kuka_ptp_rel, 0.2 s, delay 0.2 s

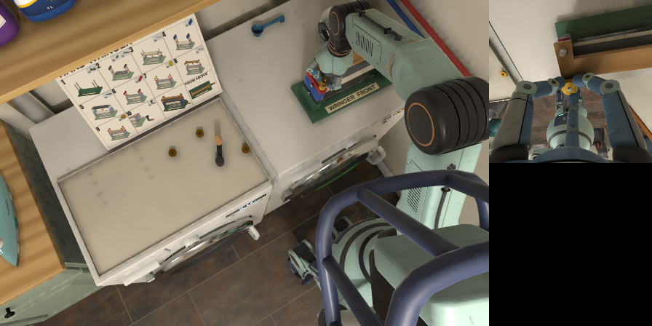R joints 14 17 99 2 56 116, 463 -116 197, 0 0 -100, -66 -75 0, 18, tips 0 -18 144, 15 3 144, -12 13 144. Torso joints 287. Base. Camera 125 349 1125, 25 -15 -96, -51 -86 0

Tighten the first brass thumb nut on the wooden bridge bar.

PTP_REL {A1 0.27, A2 -0.12, A3 0.13, A4 0.17, A5 -0.04, A6 -0.35}
GRIP(0.0)
SET_thumb({thumb_x -1.5, thumb_y -14.8, thumb_z 9.7})
SET_index({index_x 23.1, index_y -2.9, index_z 15.6})
SET_middle({middle_x -10.3, middle_y 23.9, middle_z 17.4})
